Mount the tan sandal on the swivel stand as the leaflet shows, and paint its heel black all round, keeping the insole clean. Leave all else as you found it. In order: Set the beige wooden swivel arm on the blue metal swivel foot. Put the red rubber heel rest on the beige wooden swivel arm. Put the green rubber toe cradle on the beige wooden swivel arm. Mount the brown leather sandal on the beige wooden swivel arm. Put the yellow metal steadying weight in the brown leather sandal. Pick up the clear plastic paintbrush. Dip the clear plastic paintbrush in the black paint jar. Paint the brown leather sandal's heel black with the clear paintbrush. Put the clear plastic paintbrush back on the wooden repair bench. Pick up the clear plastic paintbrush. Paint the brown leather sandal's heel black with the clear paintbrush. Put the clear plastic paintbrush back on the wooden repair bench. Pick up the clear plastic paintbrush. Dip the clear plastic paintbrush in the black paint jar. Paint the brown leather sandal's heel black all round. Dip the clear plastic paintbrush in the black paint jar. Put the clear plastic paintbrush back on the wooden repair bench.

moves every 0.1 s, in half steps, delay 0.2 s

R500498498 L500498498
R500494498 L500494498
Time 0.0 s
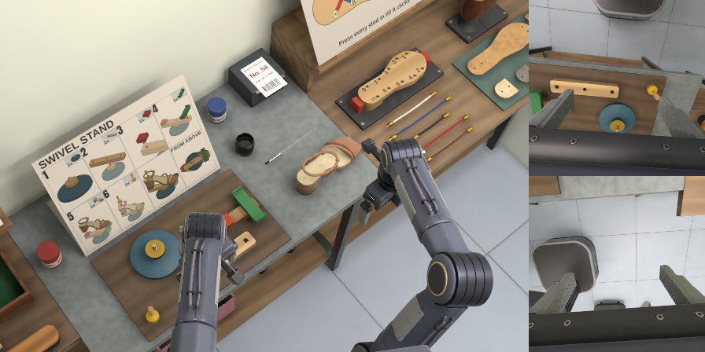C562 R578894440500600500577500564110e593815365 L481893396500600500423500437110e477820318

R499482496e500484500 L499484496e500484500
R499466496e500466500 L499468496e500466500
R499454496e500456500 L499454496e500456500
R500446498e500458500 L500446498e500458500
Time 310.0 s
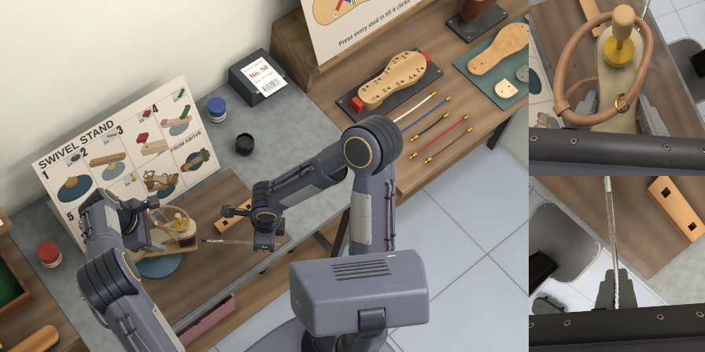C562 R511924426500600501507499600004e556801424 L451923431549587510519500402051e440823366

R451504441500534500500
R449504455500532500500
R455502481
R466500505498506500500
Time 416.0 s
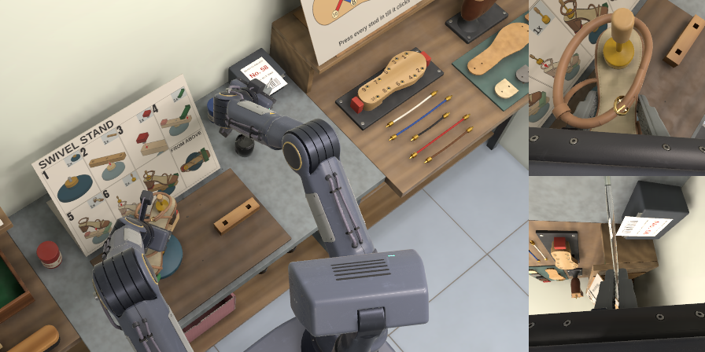C562 R514902523541563566419492558004e532821435 L448923435517587547594501465050e449810360

R513524399481550537500
R507526396481550537500
R500526391483550537500
R494526394483546535500
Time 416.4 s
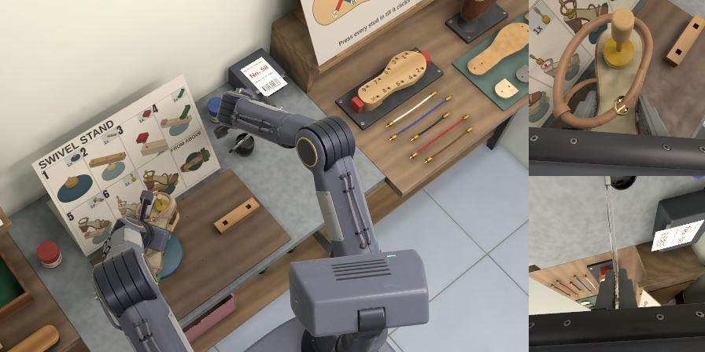C562 R518906506541580544446482583004e538815433 L448923435517587547594501465050e449810360

R487528387483546535500
R480530380483550537500
R469530373482552539500
R461528372481550537500
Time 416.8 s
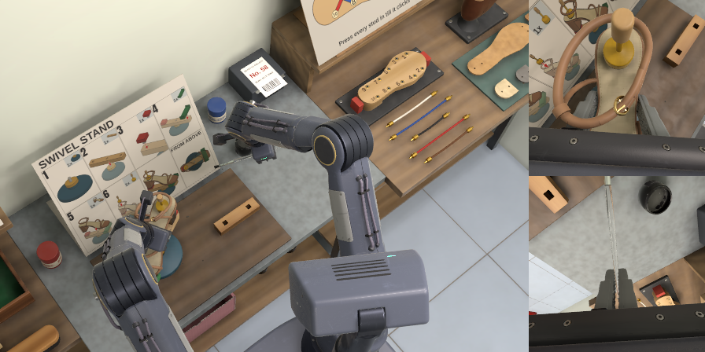C562 R516912483529593521483483597004e546809430 L448923435517587547594501465050e449810360

R459528373483548535500
R464526380483542533500
R467526377482540531500
R471526375480540529500
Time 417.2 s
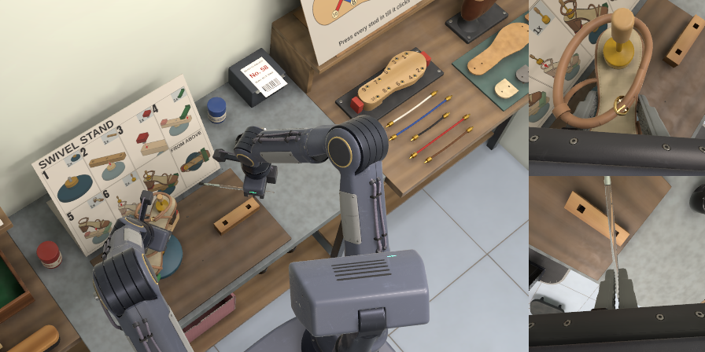C562 R509918457507600503521495598004e551804426 L448923435517587547594501465050e449810360

R471524371480540529500
R468522369478540530500
R465518378480538529500
R468514392482534527500
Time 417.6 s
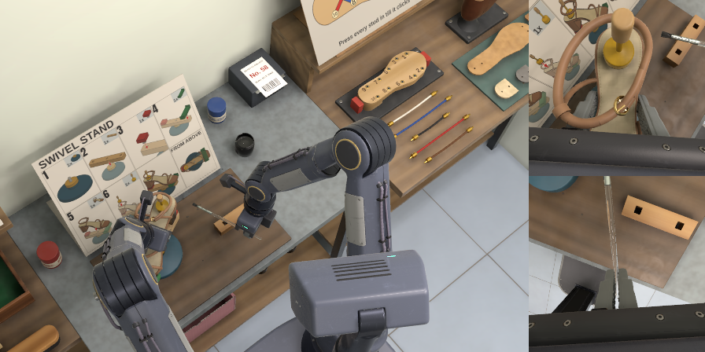C562 R503923435488599492545513588004e553801423 L448923435517587547594501465050e449810360

R473510411485526520500
R481506440490518514500
R489502465495510509500
R495500482
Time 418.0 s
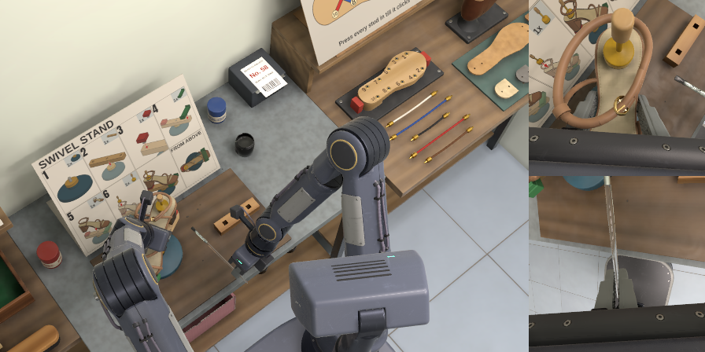C562 R495927409464592485562536570004e550803424 L448923435517587547594501465050e449810360

R497500494498502502500
hold
R500500500500500500500
hold
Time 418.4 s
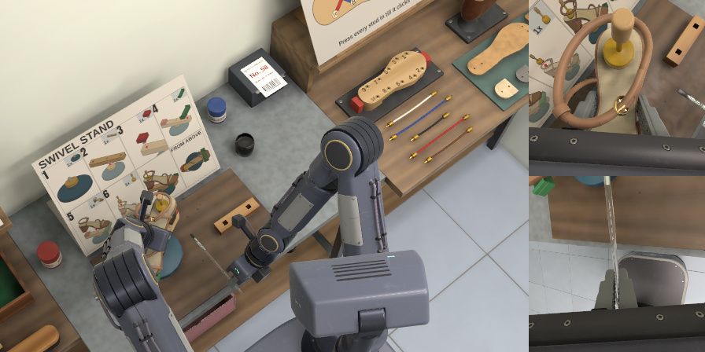C562 R494928404460590485564540566004e548804425 L448923435517587547594501465050e449810360

hold
R502498498
hold
hold
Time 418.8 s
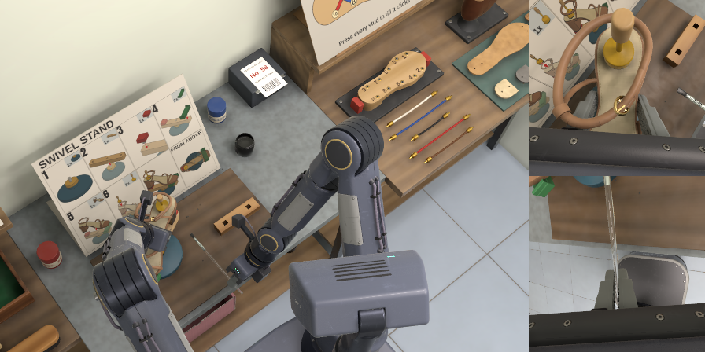C562 R494928404460590485564540565004e548804426 L448923435517587547594501465050e449810360

hold
hold
hold
hold
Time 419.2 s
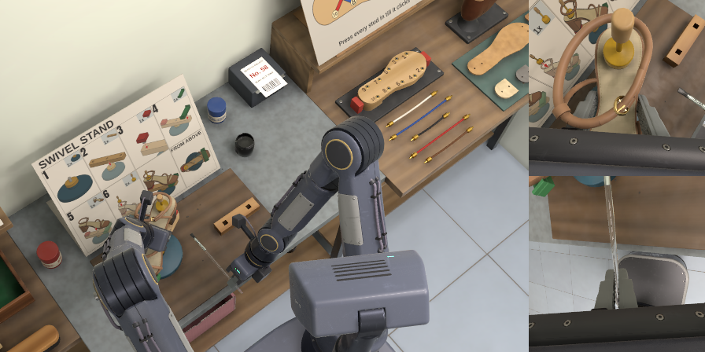C562 R494928404460590485564540565004e548804425 L448923435517587547594501465050e449810360

hold
hold
hold
hold
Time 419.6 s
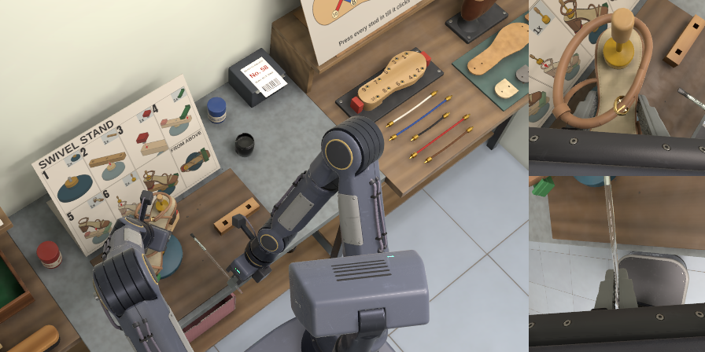C562 R494928404460590485564540565004e548804425 L448923435517587547594501465050e449810360

R486508504509502491500
R473514512517504479500
R466514515522506474500
R466512517523506476500
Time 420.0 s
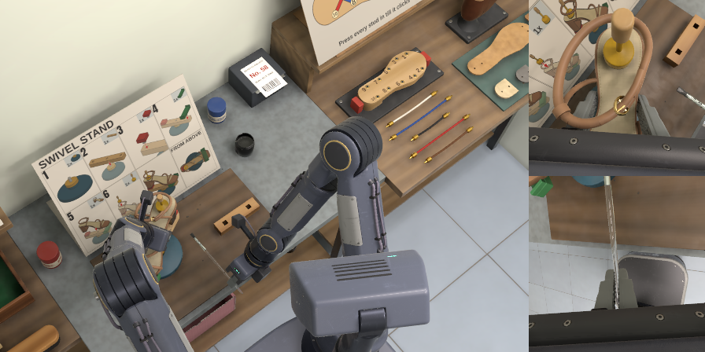C562 R493928405462591487566537566004e545803423 L448923435517587547594501465050e449810360

R468512517523506476500
R461508520523506478500e416510399
R438500530519504481500e432520421
R433496536514504486500e449524455
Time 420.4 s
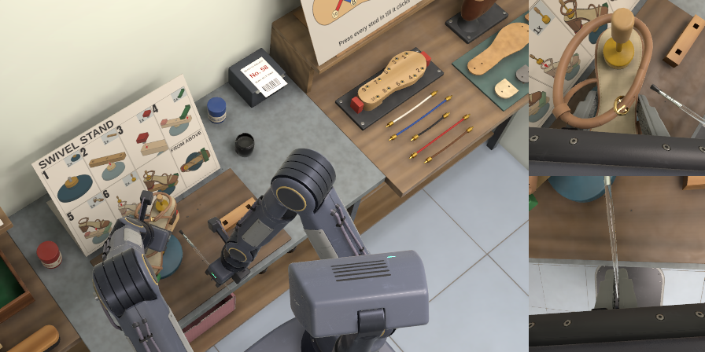C562 R486932409479598502573515567004e522800402 L448923435517587547594501465050e449810360

R469496533e478514491
R508498527
R522500515
R521500507
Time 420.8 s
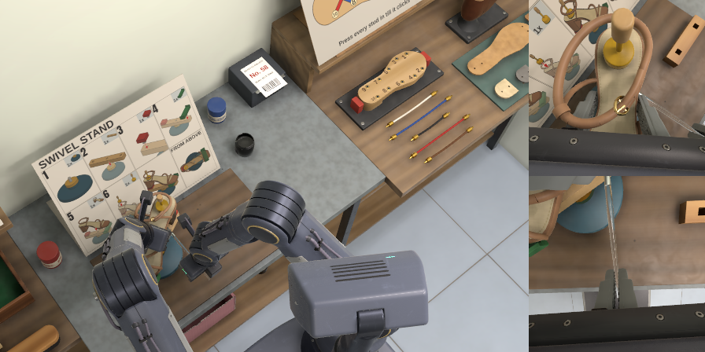C562 R475932415490599513575500566004e512804391 L448923435517587547594500465050e449810360

R522502499
R521502495
R519502495
R516502498
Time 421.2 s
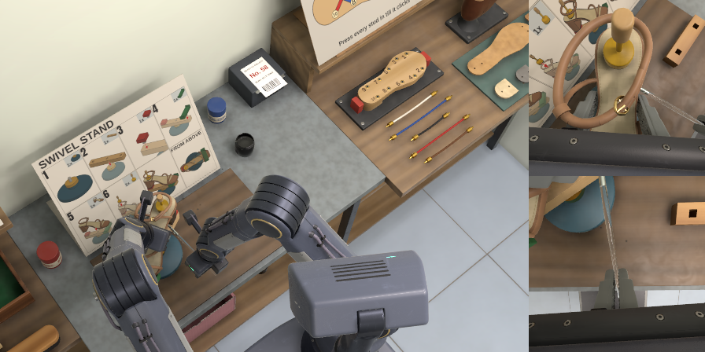C562 R478932417489599512574500567005e514803393 L448923435517587547594501465050e449810360

R514502498
R514502498
R512500498
R512500498
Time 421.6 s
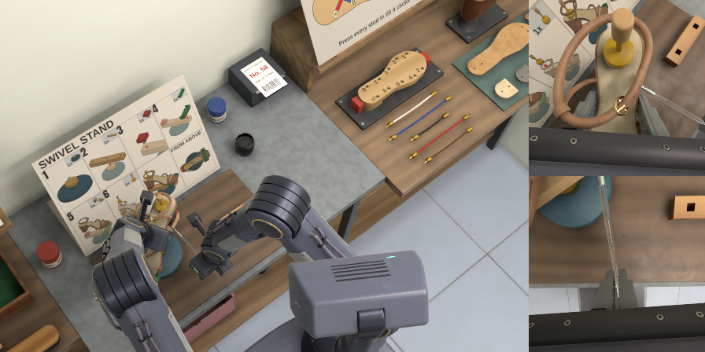C562 R481932416489599512574500567005e514802393 L448923435517587547594501465050e449810360

R514502498
R511502492
R501500478
R485498470
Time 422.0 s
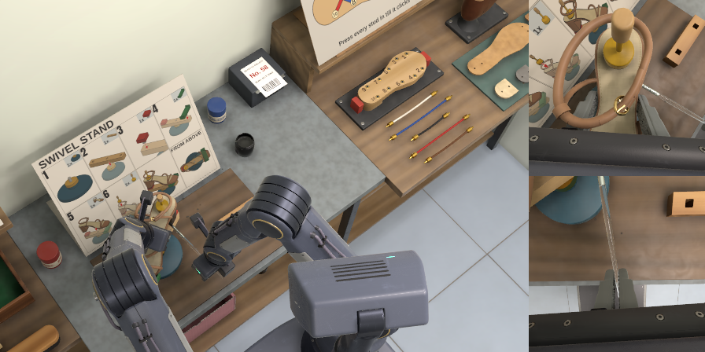C562 R482933415489599512574500567005e514802392 L448923435517587547594501465050e449810360

R460496492
R452494517
R480496529
R512498525
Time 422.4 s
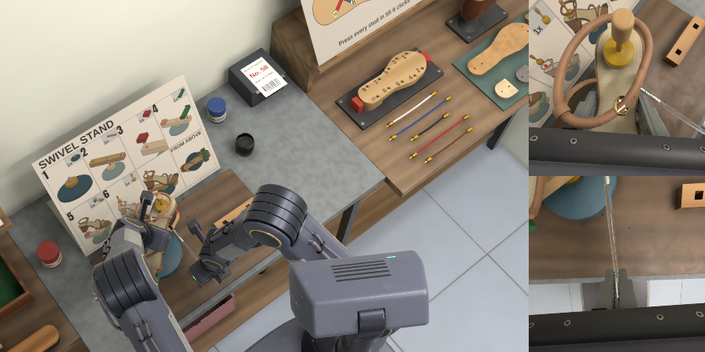C562 R478932412489599513576500565004e512803389 L448923435517586547594501465050e449810360

R522500513
R521500505
R522502499
R522502497
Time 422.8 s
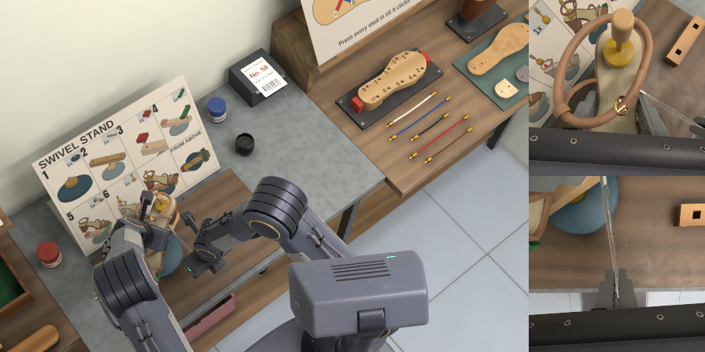C562 R477932417488599512574500567004e513803393 L448923435517587547594501465050e449810360

R518502497
R516502498
R512502498
R514502498
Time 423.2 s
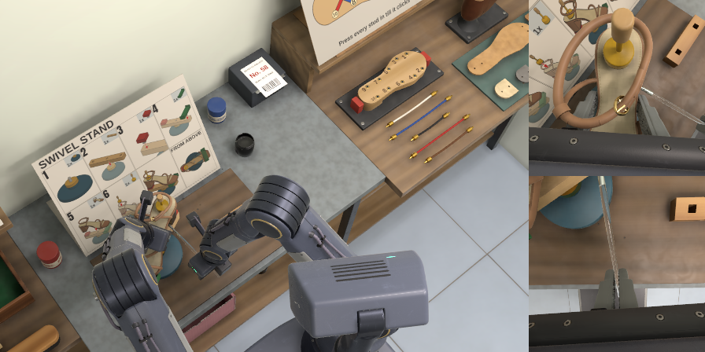C562 R480932416488599512574500567005e514803393 L448923435517587547594501465050e449810360

R514500498
R512500498
R512500498
R511502492
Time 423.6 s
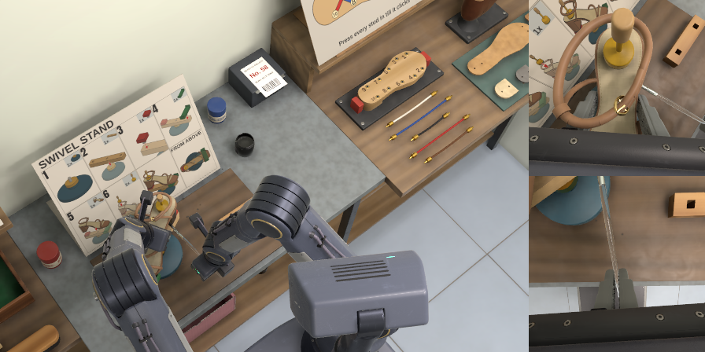C562 R481933416488599512574500567005e514803393 L448923435517587547594501465050e449810360

R500500476
R499496464498504502500
R513486468491500509500
R531478475482496517500
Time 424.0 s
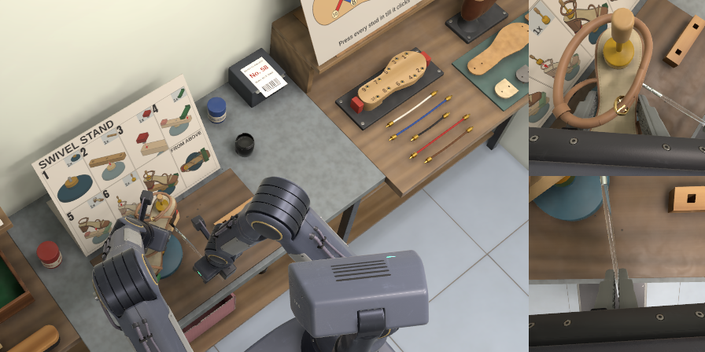C562 R482933413489599512575500566004e513802391 L448923435517587547594501465050e449810360

R538482482479494523500
R534488483478494526500
R532490481478494526500
R532490481478494526500
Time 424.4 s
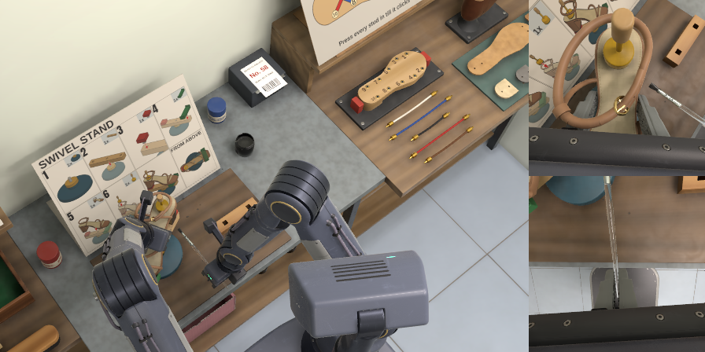C562 R487930408478598502573515567004e524799401 L448923435517587547594501465050e449810360

R526490484483494521500
R515492492490496514500
R505496495495498507500
R501498496
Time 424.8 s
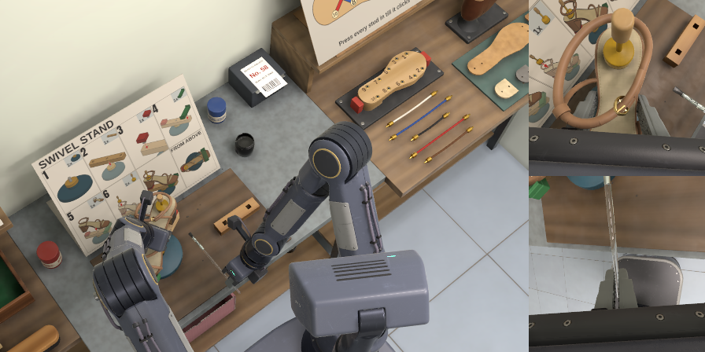C562 R493928405462591487566537566004e544803422 L448923435517587547594501465050e449810360

hold
hold
hold
R506498497505502493500
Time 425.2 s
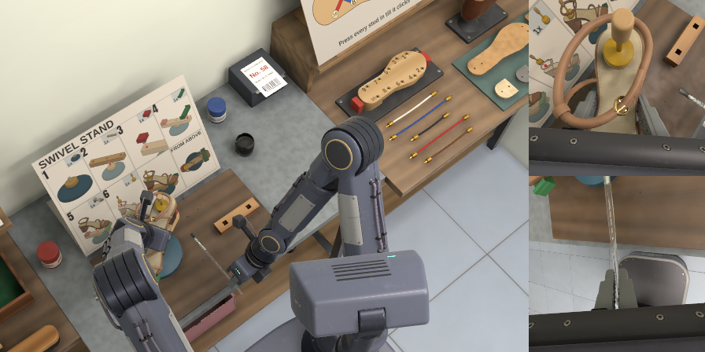C562 R494928404459590485564540566004e548804425 L448923435517587547594501465050e449810360

R512496498510502488500
R520492497515504482500
R524488498521506477500
R526486498524508474500
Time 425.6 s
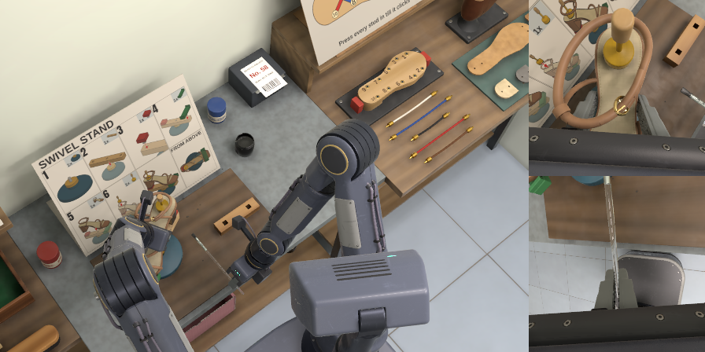C562 R495927404463592488566535566004e545801421 L448923435517587547594501465050e449810360

R524484498524508474500
R521480503525514476500
R508470513524522486500e473484373
R493460519526530496500e491490386
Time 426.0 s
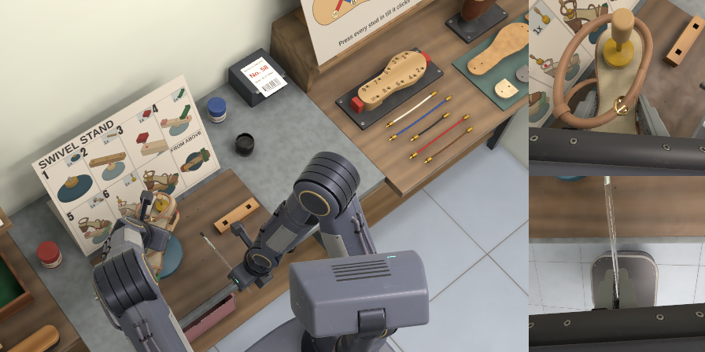C562 R499925404477597502573516567004e533792396 L448923435517587547594501465050e449810360

R478452528523534503500e501494397
R471450533522536509500e500502407
R469452535520536511500
R473458534518532509500
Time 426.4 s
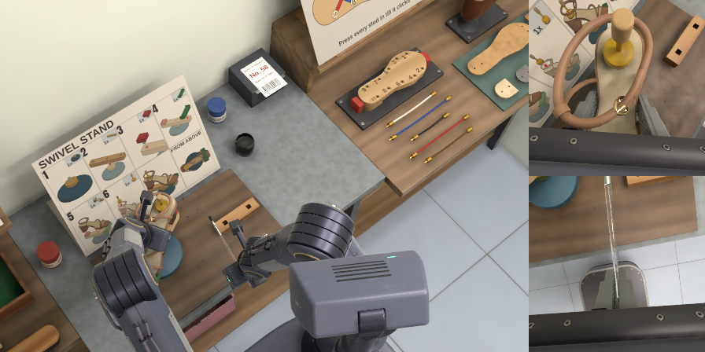C562 R499917408487596524586499551004e530790371 L448923435517587547594501465050e449810360

R480468527513522506500
R488480516509514505500
R495490507
hold
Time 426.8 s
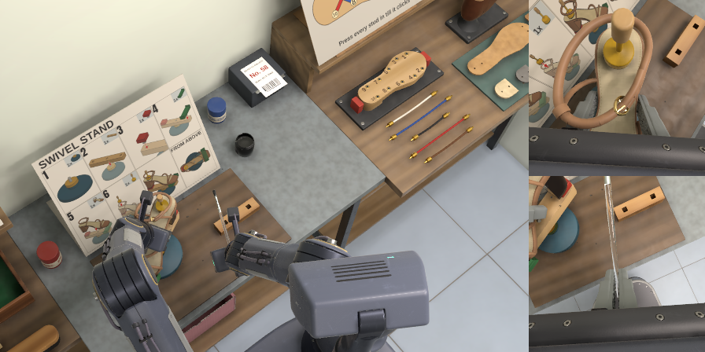C562 R493908415488592538595500531004e530791357 L448923435517587547594501465050e449810360

hold
R509504507497492496500
R518510515493480493500
R531518530488464488500
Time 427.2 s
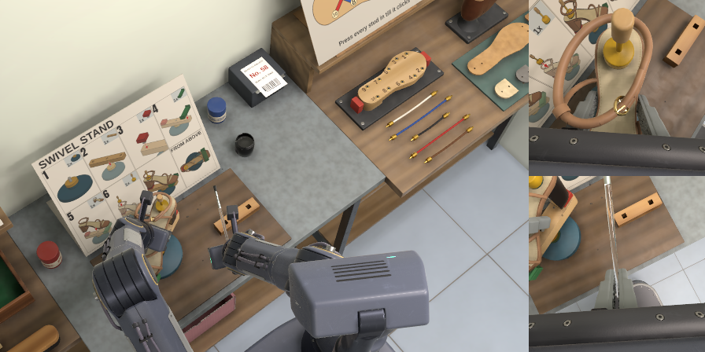C562 R492907416488591540596500528004e529792355 L448923435517587547594501465050e449810360

R541522542483450484500
R543522554481446483500
R537522561481446483500
R533522570483444482500
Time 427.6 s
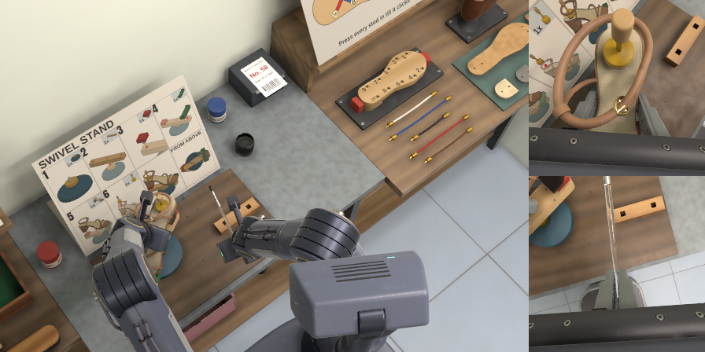C562 R498911422488595529586496550004e533788375 L448923435517587547594501465050e449810360

R528522577481442483500e529530615
R521522584481444481500e516540605
R515520587485446480500e501546591
R522510596492448477500e490542568
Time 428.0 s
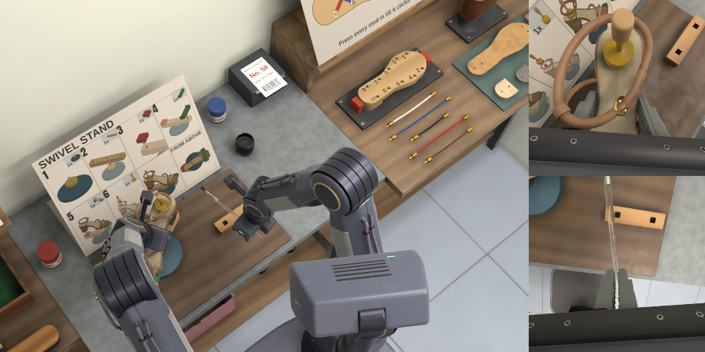C562 R505916437492599512558495581004e542792403 L448923435517587547594501465050e449810360

R530496609500450472500
R537484614507452467500
R540476615515452465500
R536470618519452463500 L504502497500504500500
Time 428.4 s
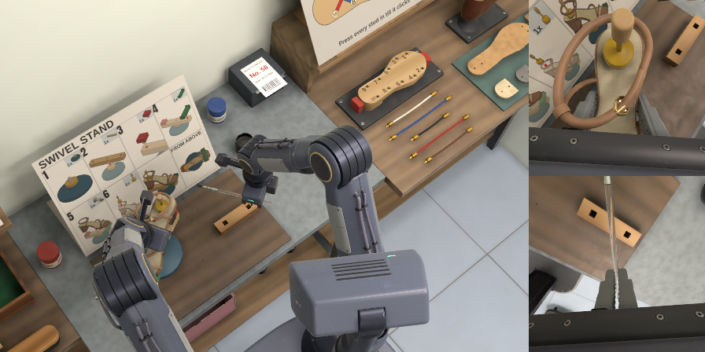C562 R509918457507600504522495597004e541800418 L448923435517587547594501465050e449810360

R528466619519452463500 L504502497500510500500
R519466614519452463500 L505502495500520498500
R512468605517454465500 L507502495500526500500
R505470602517454465500 L507502495500532500500
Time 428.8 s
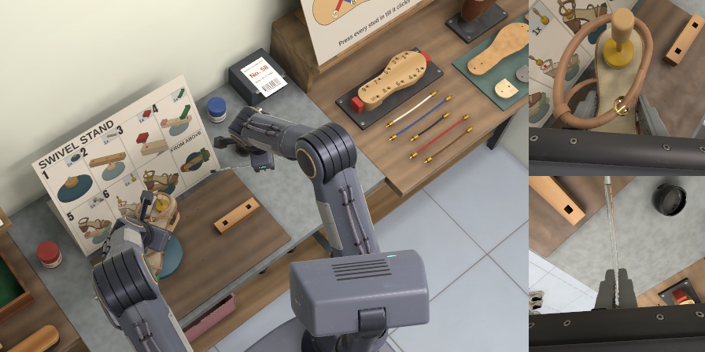C562 R517912483528594520485484598004e535806423 L448923435518587546593501463050e449810360

R498472597519454465500 L509502493500536500500
R492472594519452463500 L509502493500538500500
R483472589519450463500 L507502493500538498500
R480476584519452465500 L507500491500538498500
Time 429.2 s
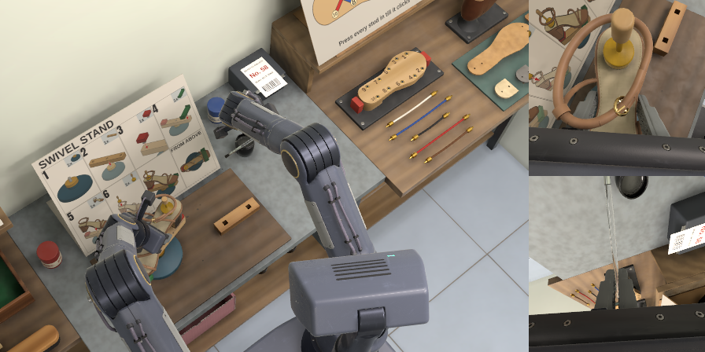C562 R518907505541581541450483585004e529813426 L449923435527587542583501444050e446812360

R477482574517454465500 L507500491500536500500
R476492566516458469500 L507502491500536500500
R474504556515464476500 L507502491500536500500
R479522536510476484500 L507500491500536498500
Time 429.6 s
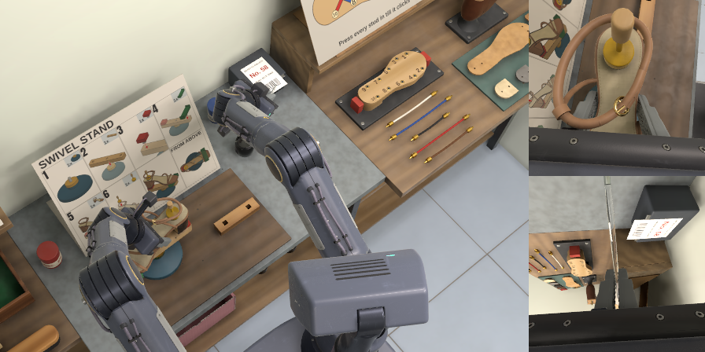C562 R515902523543564564421492561004e522821428 L450923433537587533565501424050e443815361

R483536509505488493500 L505500491500536498500
R486544486 L505502491500536500500
R484548474 L504502489500536500500
R488538475 L504502489500534500500
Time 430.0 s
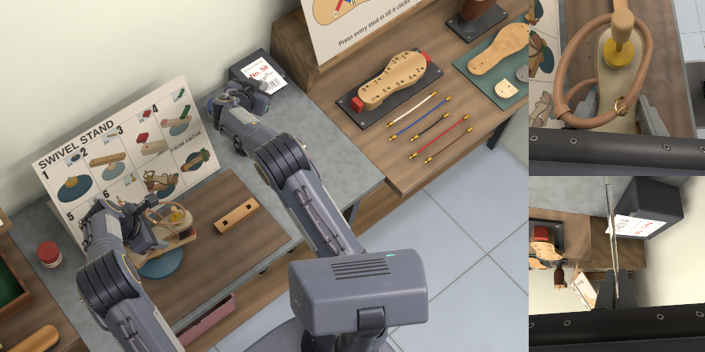C562 R511906531538554575411499545004e517828430 L451923432545587522544500410050e441819363

R493524483 L502502490500534500500
R497510490498500500500 L503502491500534500500
L501502492500536500500
L501500492500536500500
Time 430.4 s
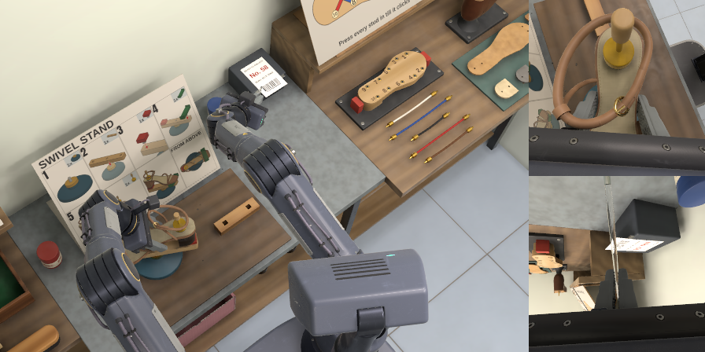C562 R508915527538554575411499545004e512832428 L451923431549587511520501402050e440823365

R502498498 L500500490500536500500
L500502490500536500500
R502496498 L500502490500536500500
R502490502 L501500492500536500500
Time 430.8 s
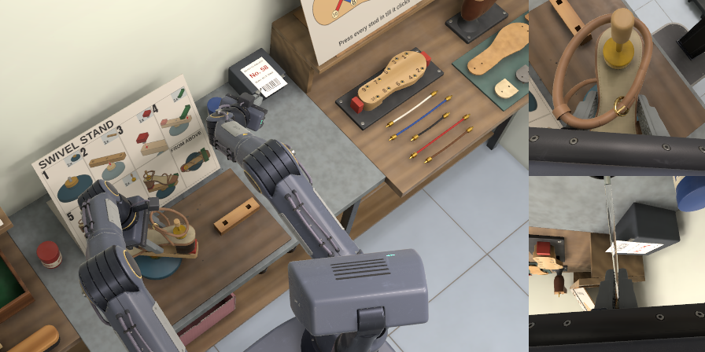C562 R508915527537555575411500545004e513832429 L451923429550587498494501400050e440827368

R505480507 L499500492500536500500
R510468515 L499502492500536500500
R513458520 L499502492500536500500
R512454514 L499502492500536500500
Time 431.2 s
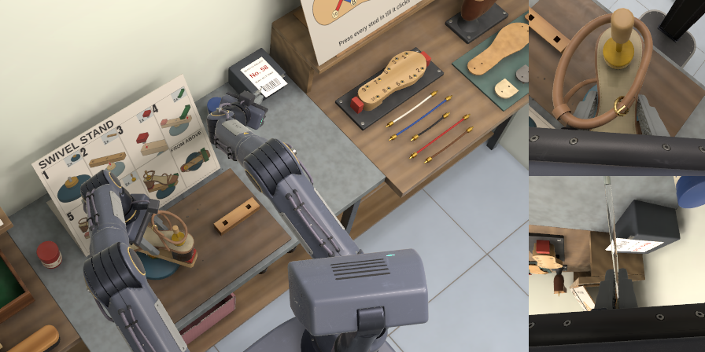C562 R508914528537555575411500545004e513832429 L451923428548587485469501405050e441831372

R510454502498498502500 L497502492500536500500
R501466478489496510500 L497502490500532500500
R491486455479492519500 L499502492500528500500
R479508438466488529500 L499502494500522500500
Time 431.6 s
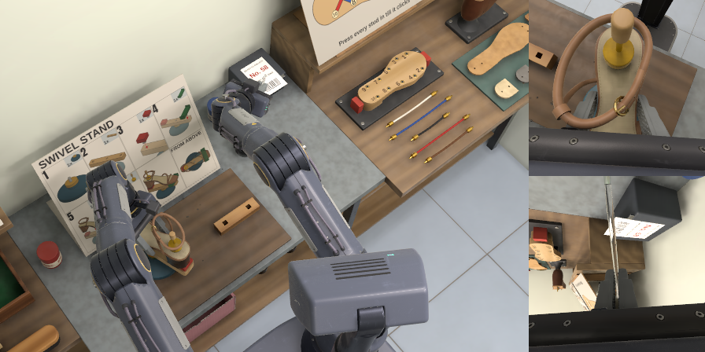C562 R511905531537555575410499544004e518826429 L450923427542587473445500416050e444835375

R469528426457486535500 L499502494500514500500
R462536423457486537500
R456540420457484539500
R453542418457484537500
